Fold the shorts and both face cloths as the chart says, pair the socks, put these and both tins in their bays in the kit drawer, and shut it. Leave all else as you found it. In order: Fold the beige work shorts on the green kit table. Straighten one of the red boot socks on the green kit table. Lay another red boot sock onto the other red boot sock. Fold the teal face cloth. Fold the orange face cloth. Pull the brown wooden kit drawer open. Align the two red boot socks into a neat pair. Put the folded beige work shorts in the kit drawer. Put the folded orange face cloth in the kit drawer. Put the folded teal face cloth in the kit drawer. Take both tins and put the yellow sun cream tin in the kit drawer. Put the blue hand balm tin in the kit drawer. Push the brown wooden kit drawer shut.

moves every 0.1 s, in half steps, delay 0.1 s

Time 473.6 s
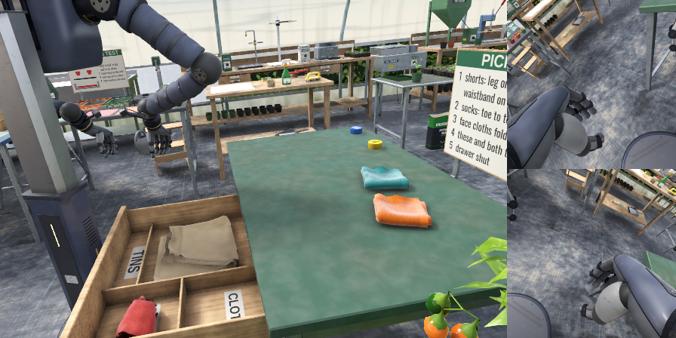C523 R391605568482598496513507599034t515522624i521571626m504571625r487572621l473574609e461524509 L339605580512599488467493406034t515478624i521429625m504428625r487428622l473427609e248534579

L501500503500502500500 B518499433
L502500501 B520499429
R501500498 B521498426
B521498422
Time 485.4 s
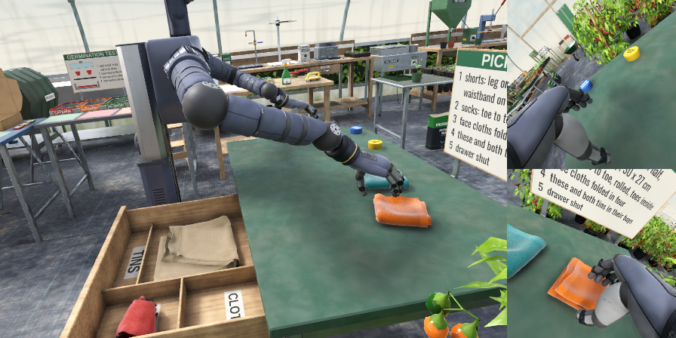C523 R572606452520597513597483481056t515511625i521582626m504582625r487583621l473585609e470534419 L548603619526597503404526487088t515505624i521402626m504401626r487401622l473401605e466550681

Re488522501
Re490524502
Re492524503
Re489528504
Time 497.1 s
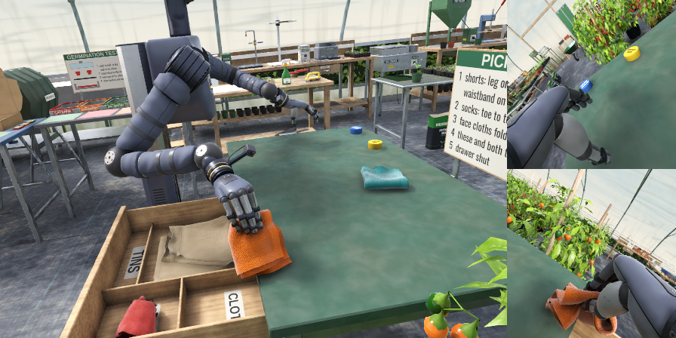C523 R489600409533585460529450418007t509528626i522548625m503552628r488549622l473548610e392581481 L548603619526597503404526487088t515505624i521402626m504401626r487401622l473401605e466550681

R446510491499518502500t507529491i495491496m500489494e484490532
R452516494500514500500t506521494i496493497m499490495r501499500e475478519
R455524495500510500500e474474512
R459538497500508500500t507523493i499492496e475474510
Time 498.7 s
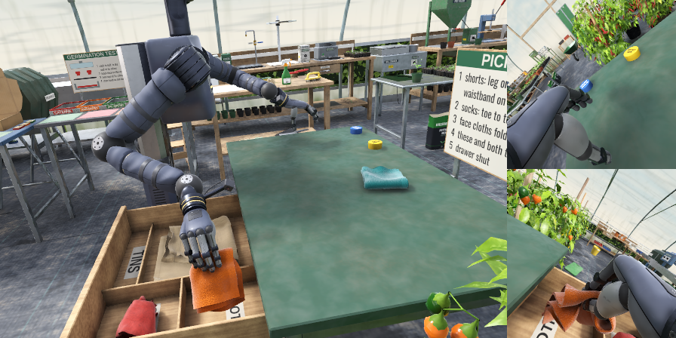C523 R465621406524586454512450414006t509528626i523546624m504552628r488549621l473548610e383571488 L548603619526597503404526487088t515505624i521402626m504401626r487401622l473401605e466549681

Ri497495498
Rm502491496
hold
Ri498493497
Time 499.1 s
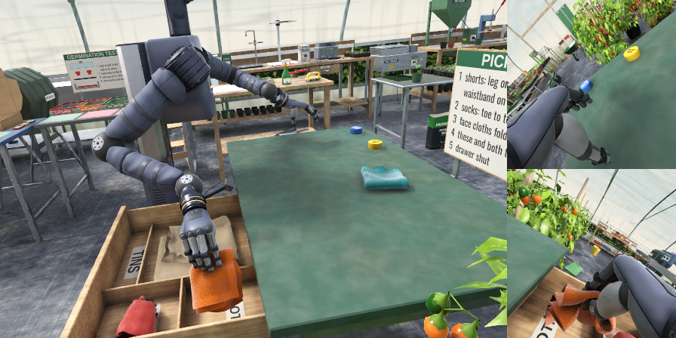C523 R465621406524586454512450414006t509528625i522547624m503552628r488549622l473548610e383571488 L548603619526597503404526487088t515505624i521402626m504401626r487401622l473401605e466549681

Rr500498499
hold
hold
Rt508526493i499490496m501490495
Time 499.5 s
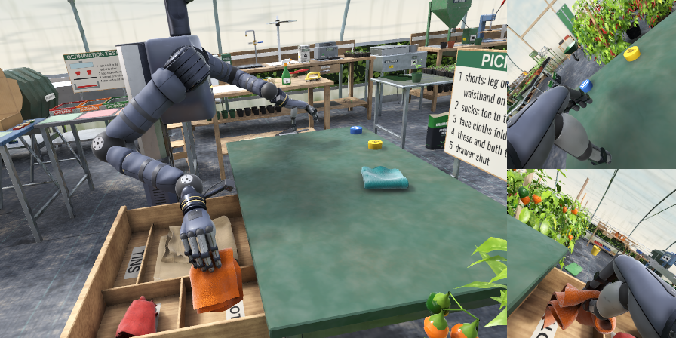C523 R465621406524586454512450414007t509528625i521548625m503552628r487549622l473548610e383571488 L548603619526597503404526487088t515505624i521402626m504401626r487401622l473401605e466549681

Rt508529491i499489495m501489494r501497499
Rt508531490i498487495m502488494
Rt508527492i497490496m502489495
Rt507522494i497493497m501491495r500498499
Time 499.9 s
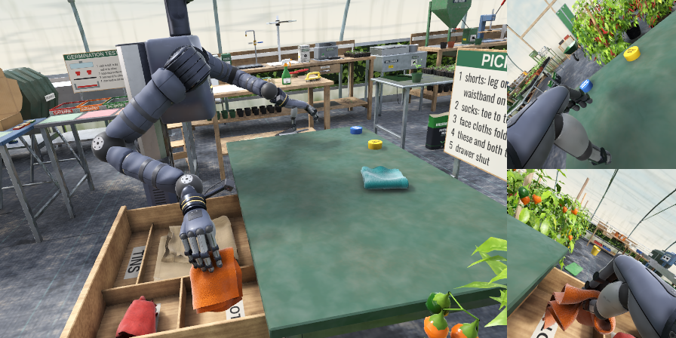C523 R465621406524586454512450414006t510529626i523547625m503552628r488548622l473548610e383571488 L548603619526597503404526487088t515505624i521402626m504401626r487401622l473401605e466549681

hold
Rt507522494
Rt507524493i498491496m502490495
Rt507527492i498490496m502489495r501498499
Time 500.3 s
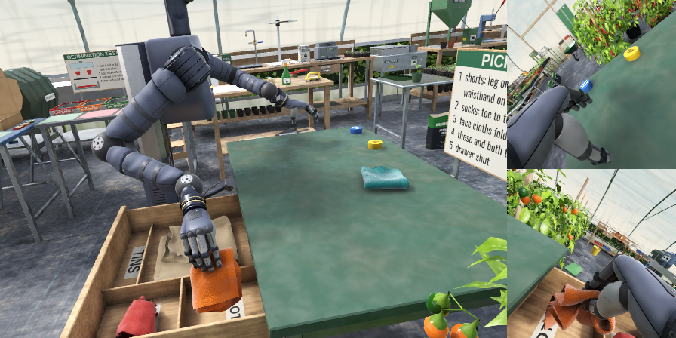C523 R465621406524586454512450414006t509528626i522548625m503552628r487548622l473548610e383571488 L548603619526597503404526487088t515505624i521402626m504401626r487401622l473401605e466549681

Rt508530490i498488494
Rt507525493i499490496
Rt507522494i498492497m500490495r500499499
hold
hold
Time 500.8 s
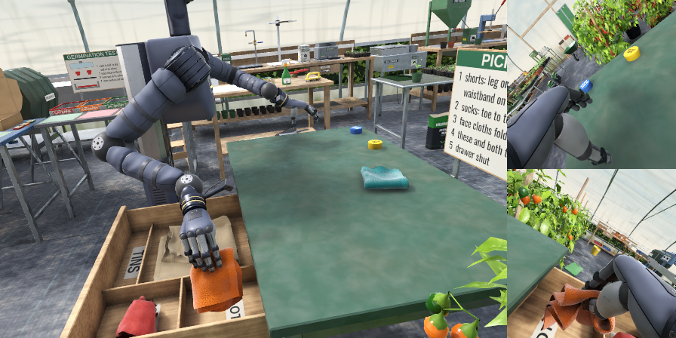C523 R465621406524586454512450414006t510528626i523547625m503552628r488548622l473548610e383571488 L548603619526597503404526487088t515505624i521402626m504401626r487401622l473401605e466549681

Rt507526492i498491496m502490495
Rt508529491i499489495m503489494r501498499
Rt509531489i499488494m503488494
Rt508527492i498491496m502489495
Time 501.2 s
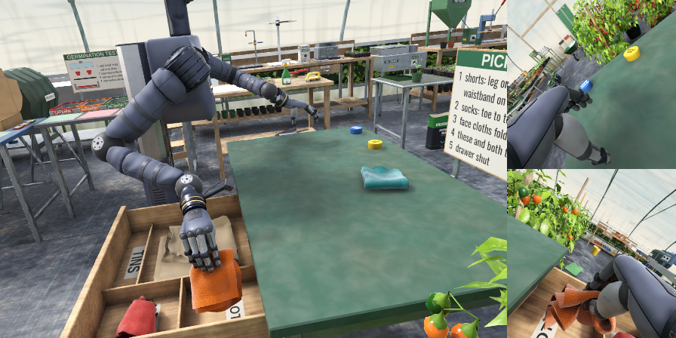C523 R465621406524586454512450414006t509528626i521546624m503552628r487548621l473548610e383571488 L548603619526597503404526487088t515505624i521402626m504401626r487401622l473401605e466549681

Rt506522494i497495498m500491495r500499500
hold
hold
hold
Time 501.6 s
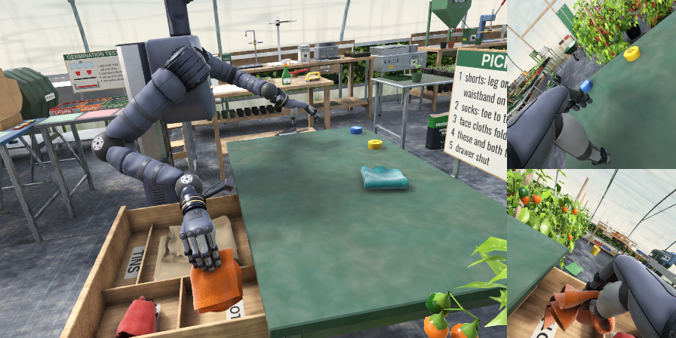C523 R465621406524586454512450414006t509528626i521547624m503552628r488549622l473548610e383571488 L548603619526597503404526487088t515505624i521402626m504401626r487401622l473401605e466549681

Rr500498499
hold
hold
hold
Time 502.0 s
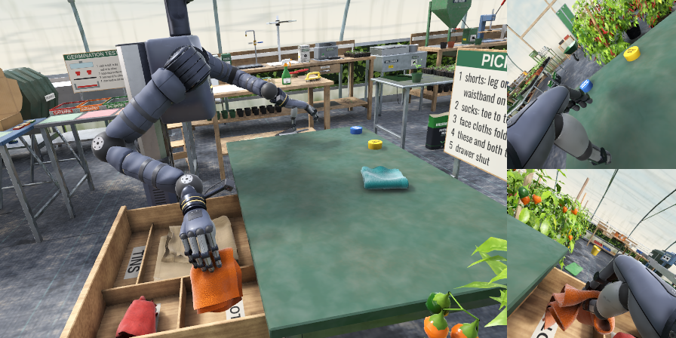C523 R465621406524586454512450414006t509528626i522547625m503552628r487548621l473548610e383571488 L548603619526597503404526487088t515505624i521402626m504401626r487401622l473401605e466549681

hold
hold
hold
R501492494
R502484487498500499500
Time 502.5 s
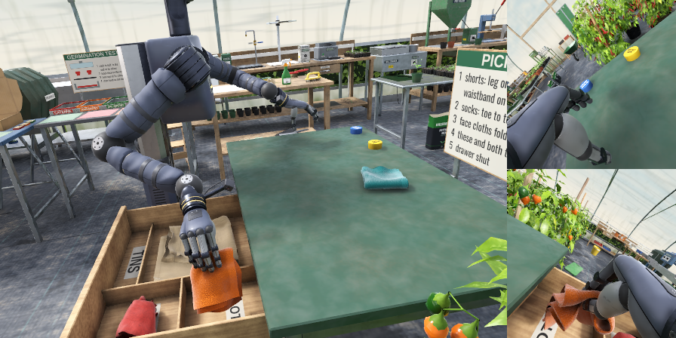C523 R465621406524586454512450414006t509528626i522547625m503552628r487548621l473548610e383571488 L548603619526597503404526487088t515505624i521402626m504401626r487401622l473401605e466549681

R502476479
R503472472497500501500
R505470467497500501500
R505470464
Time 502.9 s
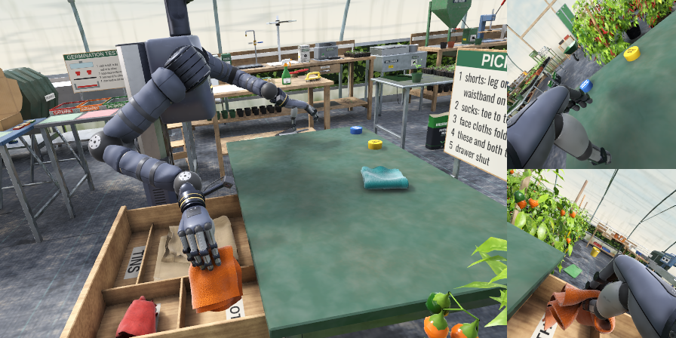C523 R466616401524585453512449415006t509528626i522547625m503552628r487548621l473548610e382570484 L548603619526597503404526487088t515505624i521402626m504401626r487401622l473401605e466549681

R504476462496500498500e501488462
R505484460
R505488458
R507492454497500501500
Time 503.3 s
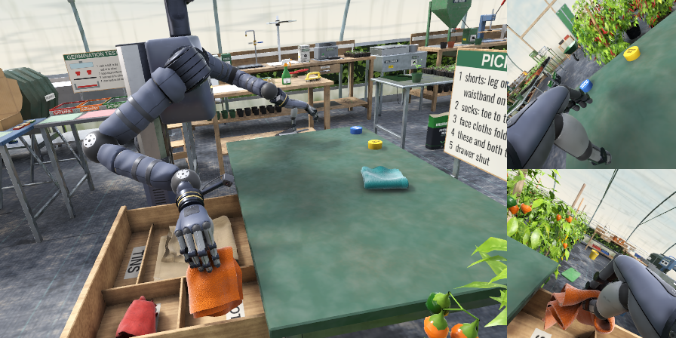C523 R467611393525584451511448416006t509528626i522547625m503552628r487548621l473548610e383567476 L547603619526597503404526487088t515505624i521402626m504401626r487401622l473401605e466550681

R507494450496502500500
R505496449t507523493i498492496m501490495
R507496450497500501500t507526492i498490496m501489495
R506496452t508529491i498488495r501498499
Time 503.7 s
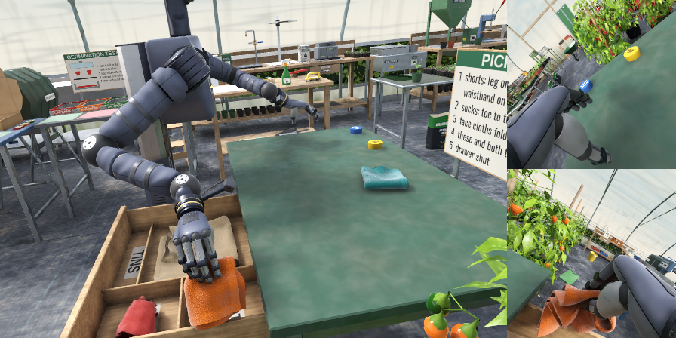C523 R468609382524583450511446416006t509529626i521548625m503552628r487548621l473548610e386567468 L548603619526597503404526487088t515505624i521402626m504401626r487401622l473401605e466550681

R506498456498500499500t508532489i498486494m502488494r501497499
R504502462496500498500t509534487i499485493m503487493
R504516466t509537486i498485493m503486493
R503530472t507530490i497489495m501488494
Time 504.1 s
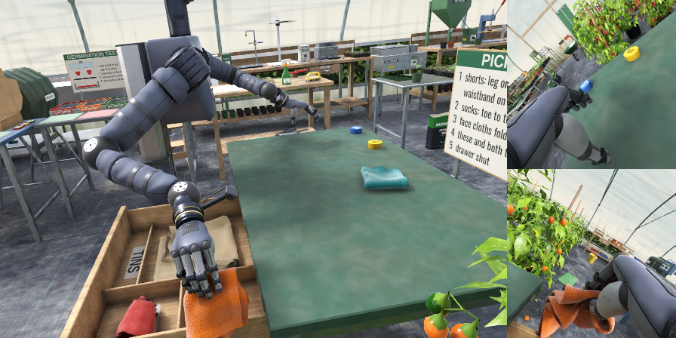C523 R470609372525582448511445418006t510529625i522547624m503552628r488548622l473548610e390568463 L548603619526597503404526487088t515505624i521402626m504401626r487401622l473401605e466550681

R504538479t506521494i499493497m498490495r500498499
R503538490
R499528511502502501500t507523494i499492497
R495516533504502500500t508527492i499491496m502490495e491500518
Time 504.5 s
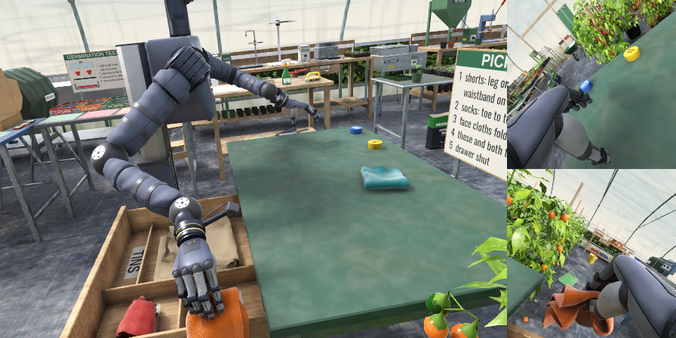C523 R471617367525582448511444418006t509528625i521547624m503552628r487547622l473548610e394573462 L548603619526597503404526487088t515505624i521402626m504401626r487401622l473401605e466550681

R494510548504500500500t507525493
R493510555504500500500t507522494i498493497m502491495
R495514551504500500500
R496518543506500501500
